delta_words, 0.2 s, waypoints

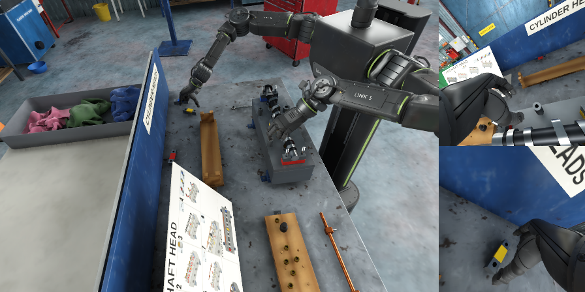R -216 717 961, 1 100 -1, -96 1 27, 59, tips 12 -10 103, 12 86 105, 5 37 63, -8 34 55, -18 33 50. L 142 566 567, -16 97 17, 91 7 41, 36, tips 12 -15 104, 20 -64 105, 5 -64 105, -8 -34 56, -18 -33 50. Base. Camera 773, -6 73 68, 100 9 0

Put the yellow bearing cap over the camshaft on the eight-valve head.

R left 6 down 16 away 3 cw 1 open 1t500501501i500503499m500500501r500500500l500500499 L right 0 tipaway 0 open 1t500501500i500499500m500499500r500500500l500500499 B500500500
